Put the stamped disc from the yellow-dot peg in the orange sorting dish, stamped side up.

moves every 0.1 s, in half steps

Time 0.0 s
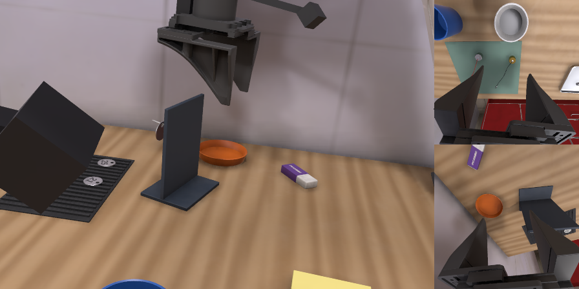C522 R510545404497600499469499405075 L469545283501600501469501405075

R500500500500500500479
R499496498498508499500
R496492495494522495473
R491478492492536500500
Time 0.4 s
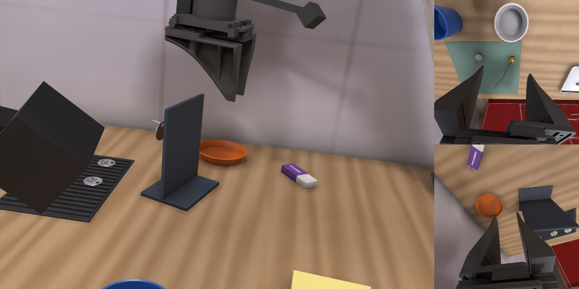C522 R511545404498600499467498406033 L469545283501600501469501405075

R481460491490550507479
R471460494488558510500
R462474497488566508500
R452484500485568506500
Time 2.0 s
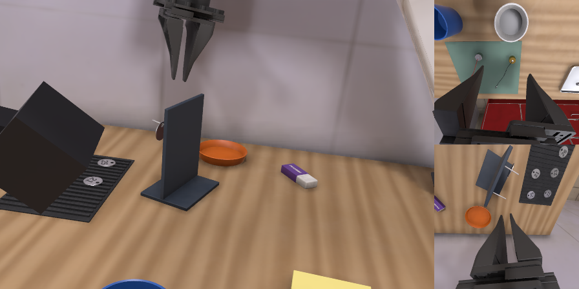C522 R491541403486598488404483477012 L469545283501600501469501405075

R456516480479566485500
R457522475478566483500
R459530475480566483500
R462530471480566483500
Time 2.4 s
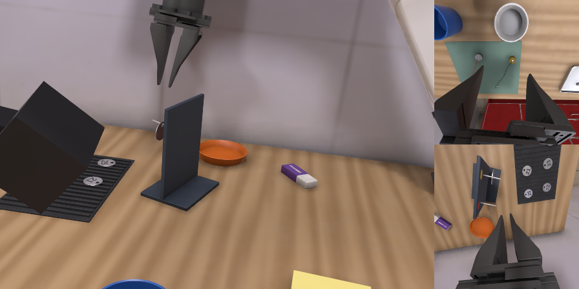C522 R486543401488598484401488503012 L469545283501600501469501405075

R466522468482564480500
R467518466485558484500
R467522466486550487500
R473514471490536495500
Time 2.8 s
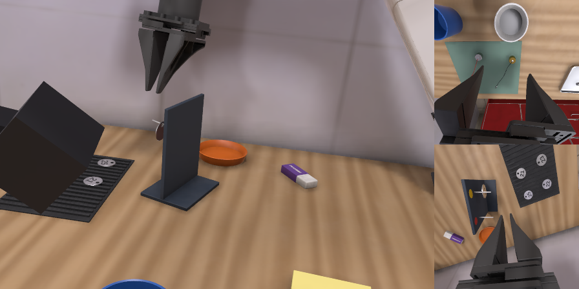C522 R483544398490598482404495526012 L469545283501600501469501405075

R482500476494522500500
R489496483495512504500
R496496487
hold
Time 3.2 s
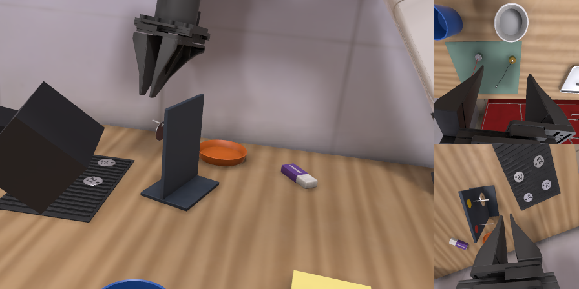C522 R482545396489598481406496533012 L469545283501600501469501405075

hold
R500488487497502503500
R520490469492504494500
R543494448487506483500
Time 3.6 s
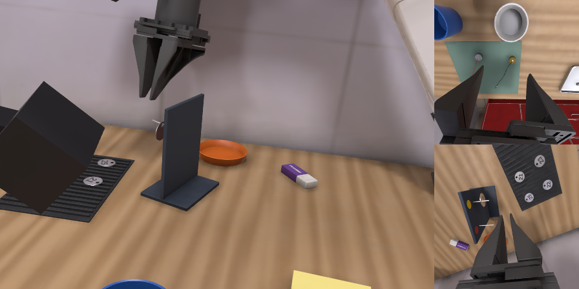C522 R482546396490598480406497533012 L469545283501600501469501405075

R556498435483506478500
R559500432483506478500
R549496446487504483500
R535492463
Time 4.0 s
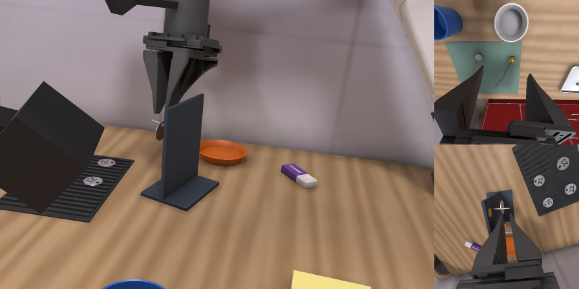C522 R488548389499597475406508534012 L469545283501600501469501405075

R521488479494502495500
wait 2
R506500492497502497500
R505514494498502494500
R503520495498502492500
R503526495497500490500
R501530498
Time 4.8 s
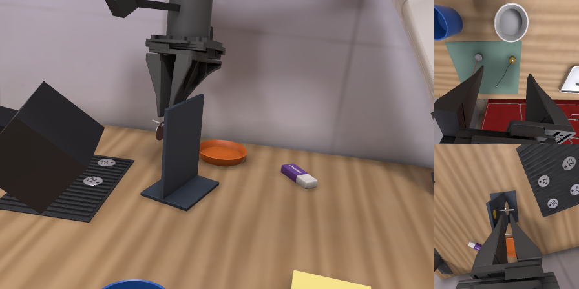C522 R489549388501597474407510534012 L469545283501600501469501405075

R501534498499500488500
R501532498
R501526498
hold
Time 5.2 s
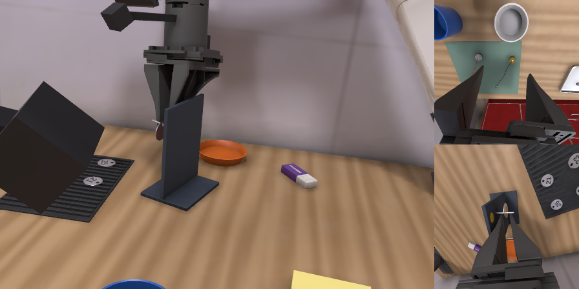C522 R489552388504596474407513534012 L469545283501600501469501405075

hold
hold
R499510498499500496488
hold
hold
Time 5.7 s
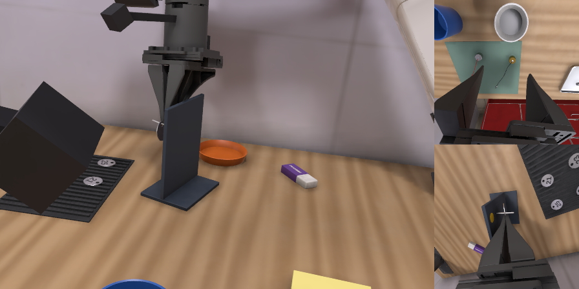C522 R489552388504596474407513534000 L469545283501600501469501405075

hold
R492508502498502501500
R479504506496504507500
R470500511493504512500
R462498513494506516500
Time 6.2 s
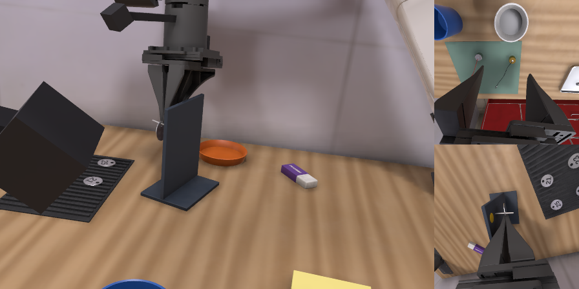C522 R489552388503596474407512535000 L469545283501600501469501405075

R456496515493506519500
R455496517496506520500
R459496516496504520500
R467496514496504516500
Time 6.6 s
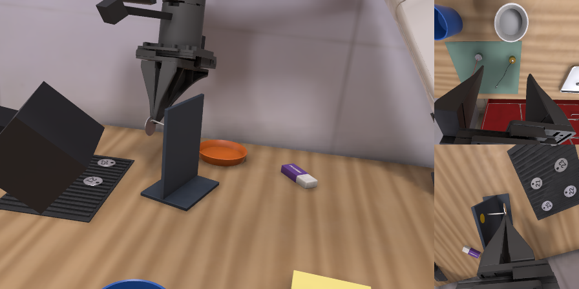C522 R485552390496596473407507537000 L469545283501600501469501405075

R474498512
hold
hold
hold
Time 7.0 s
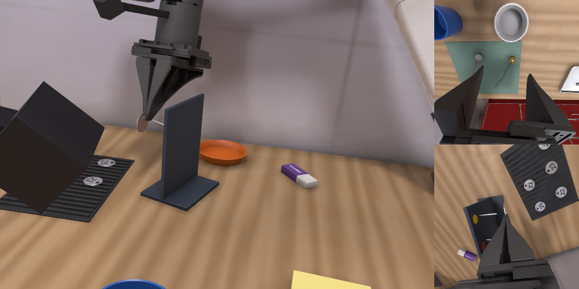C522 R482551391492596472407504538000 L469545283501600501469501405075

hold
R480498516512504511500
R467494531525508522500
R463490553538512530500
R468486574547516538500
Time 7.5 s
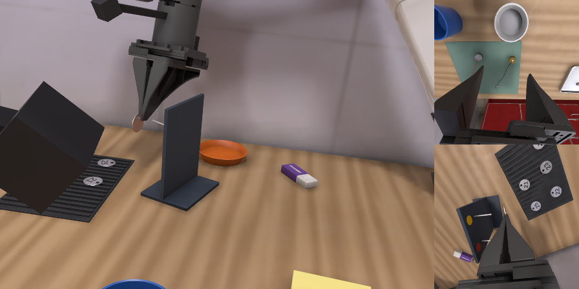C522 R481552393489597477408499538000 L469545283501600501469501405075

R481474585553518545500
R493464588556520550500
R505464580559520551500
R514468575559518551500
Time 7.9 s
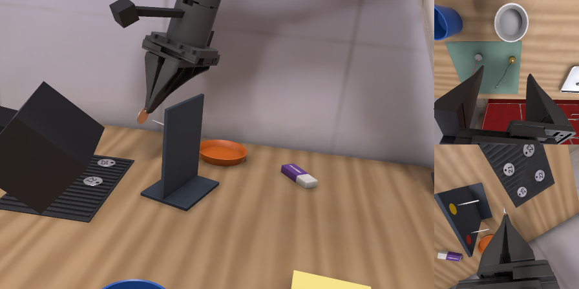C522 R482551401474597497412478541000 L469545283501600501469501405075

R518472570558516549500
R522476568560514547500
R523476564558514548500
R526474561558512548500
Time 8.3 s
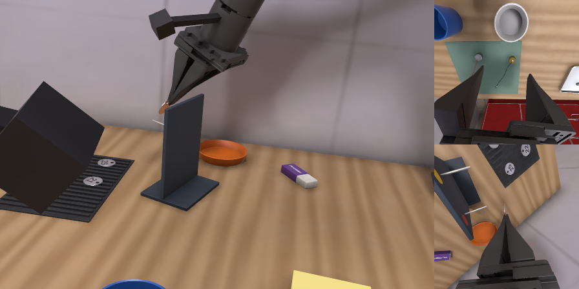C522 R489551408460590520419456539000 L469545283501600501469501405075

R528472559558512548500
R530472560558514548500
R532472557558516548500
R533474557558516549500
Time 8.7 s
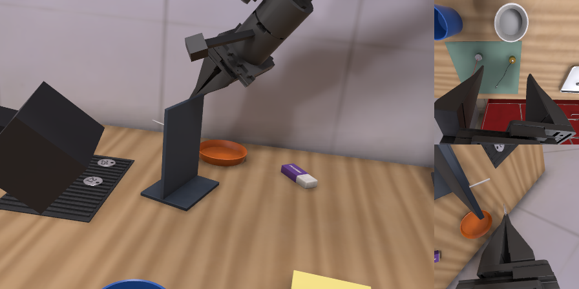C522 R496551414449576540429436531000 L469545283501600501469501405075

R534478552556516550500
R538486549553516547500
R535506540547514540500
R532524530540512530500
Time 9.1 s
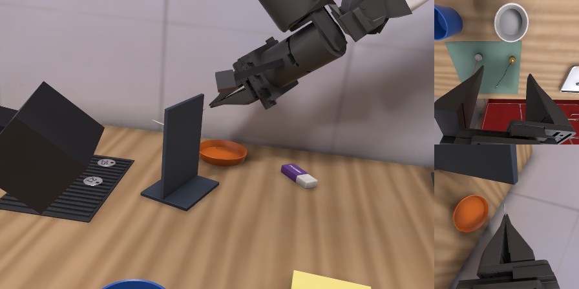C522 R503554420442558557441422519000 L469545283501600501469501405075

R528540517528508517500
R526546505518504503500
R515534500
R508520498506500498500
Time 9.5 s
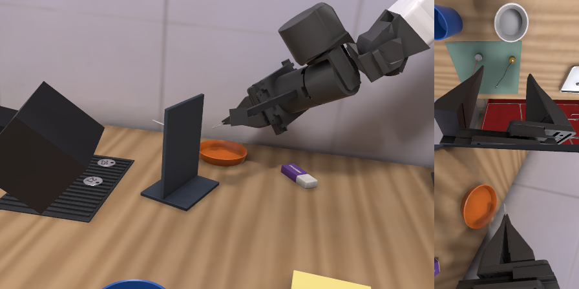C522 R508561421442551564444418513000 L469545283501600501469501405075

hold
hold
R502518501503500495500
R503530503502498491500
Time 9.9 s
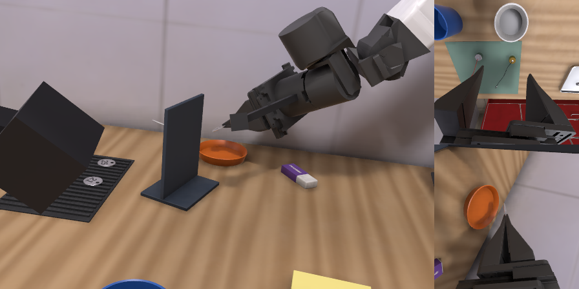C522 R508562421442550564444419513000 L469545283501600501469501405075

R499536504500498487500
R497538505500498487500
R494534502499498488500
R490528501499498490500
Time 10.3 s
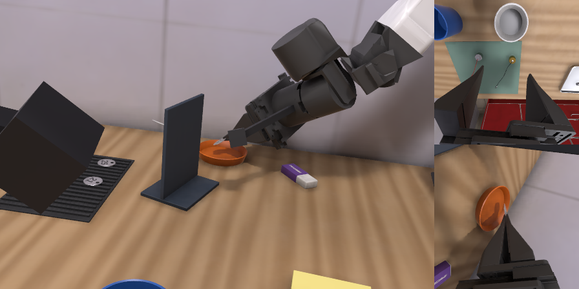C522 R509568421446554564438423513000 L469545283501600501469501405075

R488522501498498492500
R486514502
R484506503499498498500
R484502503
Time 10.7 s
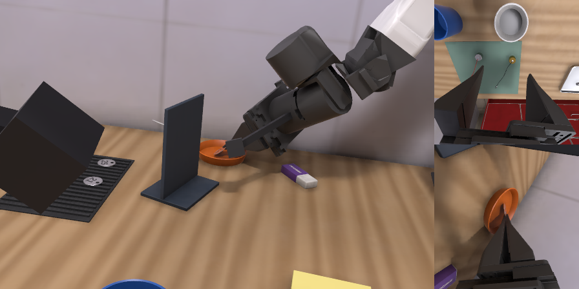C522 R509571421448557564435425513000 L469545283501600501469501405075

hold
hold
hold
hold
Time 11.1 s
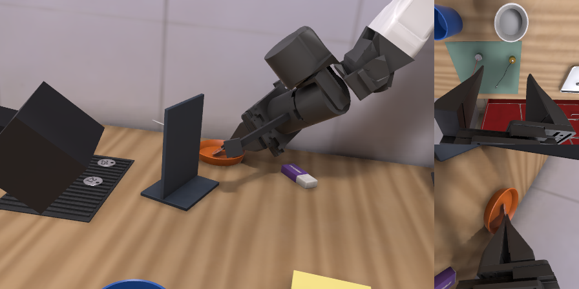C522 R509571421447556564435425513000 L469545283501600501469501405075

R490498501500498500510
hold
hold
hold
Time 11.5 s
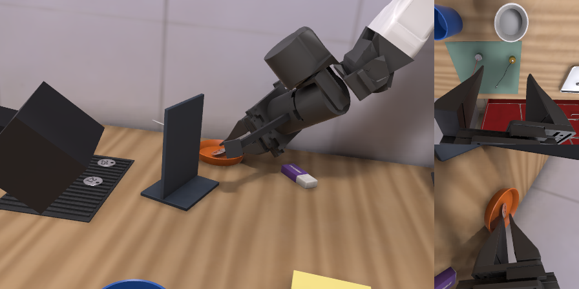C522 R509572421448557564435425513010 L469545283501600501469501405075

R490494503
R494484502501500504500
R501472502500500508500
R508460493500498515500
R516446485502494520510
R526432476502492527500
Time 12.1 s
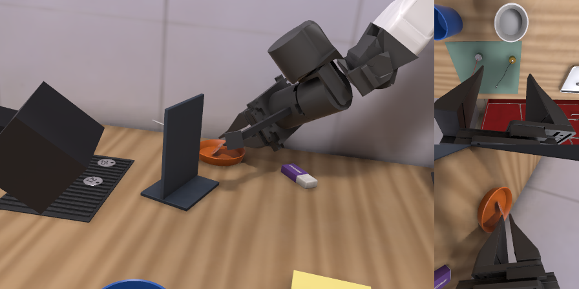C522 R508567421444553564439422513019 L469545283501600501469501405075

R534426473501490531531
R531410470501490539500
R526396476500492544533
R519406480501494539500
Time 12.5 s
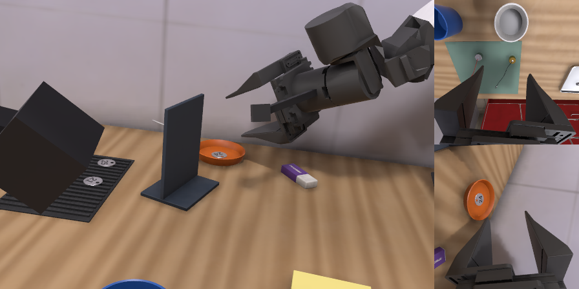C522 R512555418434543562453412510071 L469545283501600501469501405075

R512428484500496529500
R509462489501496516500
hold
R510506497
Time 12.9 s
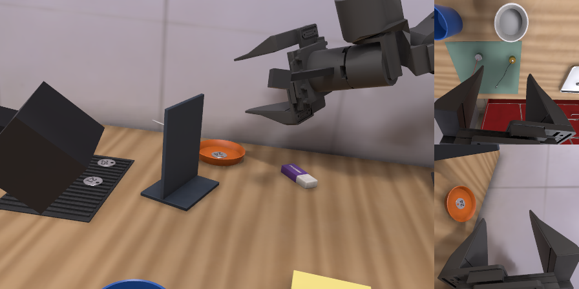C522 R513544416428533561466406509075 L469545283501600501469501405075

hold
hold
hold
hold
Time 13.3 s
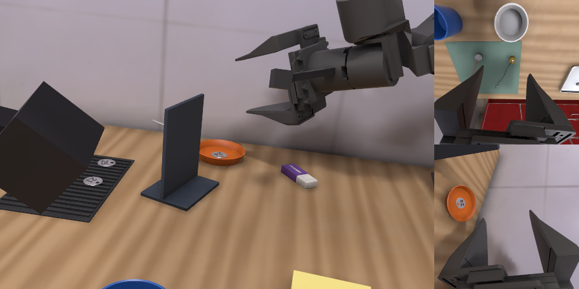C522 R513544416427532561466406509075 L469545283501600501469501405075

hold
hold
hold
hold
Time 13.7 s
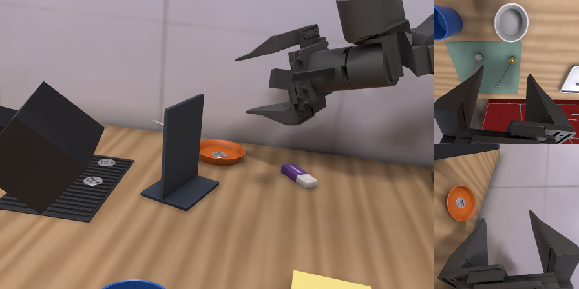C522 R513544416427532561466406509075 L469545283501600501469501405075

done
